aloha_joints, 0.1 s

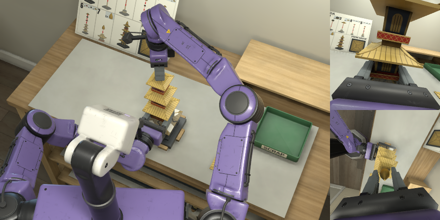R joints 121 15 68 66 86 111 -86, 575 -77 336, 0 0 -100, 100 8 0, 36. L joints 82 8 52 90 -50 84 107, 583 -80 117, 92 -40 0, -40 -92 0, 57. Torso joints 770. Camera -339 -170 1448, 57 5 -82, 6 -100 -2
[1.439, 0.131, 0.910, 1.569, -0.874, 1.458, 1.875, 0.61, 2.105, 0.265, 1.188, 1.149, 1.495, 1.945, -1.497, 0.38, 0.770]

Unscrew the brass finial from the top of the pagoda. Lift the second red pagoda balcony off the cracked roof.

[1.438, 0.130, 0.910, 1.567, -0.873, 1.457, 1.875, 0.51, 2.099, 0.272, 1.202, 1.158, 1.479, 1.944, -0.860, 0.38, 0.770]
